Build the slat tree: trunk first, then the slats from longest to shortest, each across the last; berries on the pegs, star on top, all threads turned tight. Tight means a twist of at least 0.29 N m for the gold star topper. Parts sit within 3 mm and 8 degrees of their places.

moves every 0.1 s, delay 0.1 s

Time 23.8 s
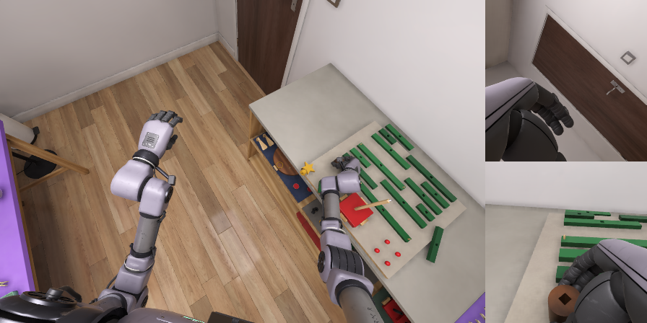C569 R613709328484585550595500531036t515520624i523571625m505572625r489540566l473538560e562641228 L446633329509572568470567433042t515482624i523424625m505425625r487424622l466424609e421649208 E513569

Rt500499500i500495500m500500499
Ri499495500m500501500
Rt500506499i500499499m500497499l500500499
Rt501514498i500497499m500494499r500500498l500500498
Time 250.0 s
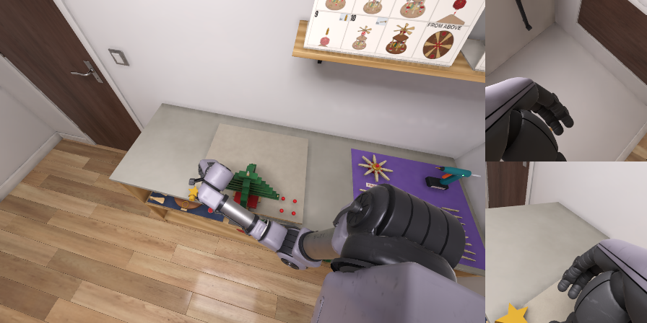C558 R460683344471595494481501598036t515521624i523572626m505572625r489540566l473538559e540656272 L396639208436572527557568453042t515482624i523424625m505425625r487424622l466424609e506656152 E440558

R495514498491517496500
R496514497492517496500
R496511496493517496500
R496509495494518495500
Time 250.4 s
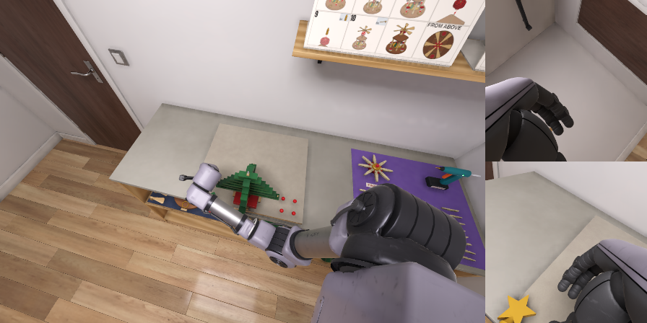C558 R458690343474596488506514599036t515521624i523572626m505572625r489540566l473538559e532654273 L396639208436572527557568453042t515482624i523424625m505425625r487424622l466424609e506656152 E440558

R495507494495518495500
R495507493496518495500
R496506494496518495500
R497505494497518494500
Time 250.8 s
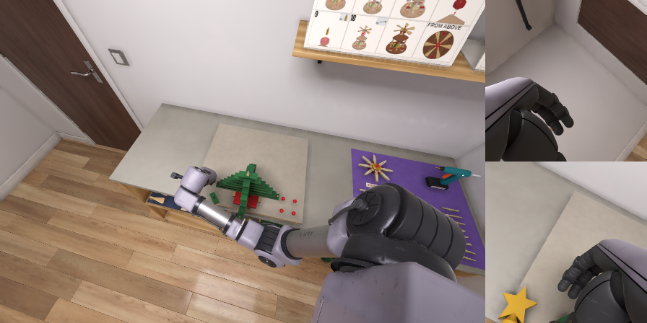C558 R456693340477596487533520592036t515521624i523572626m505572625r489540566l473538559e523651273 L396639208436572527557568453042t515482624i523424625m505425625r487424622l466424609e506656152 E440558

R497501493499519494500
R497498491501518494500
R497497491502518493500
R497497491502518493500
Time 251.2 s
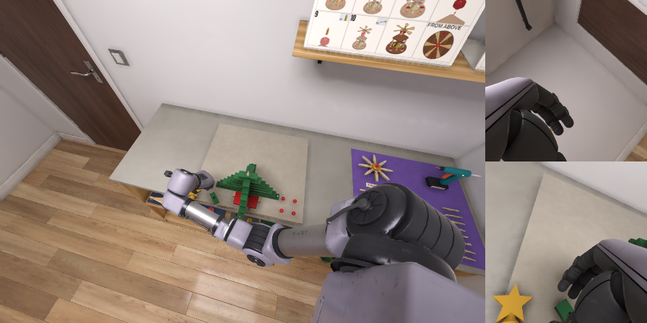C558 R455694338482598491558518579036t515521624i523572626m505572625r489540566l473538559e515647273 L396639208436572527557568453042t515482624i523424625m505425625r487424622l466424609e506656152 E440558

R501501493502517493500
R508508493502517493500
R521521495503515494500
R531530497504513495500
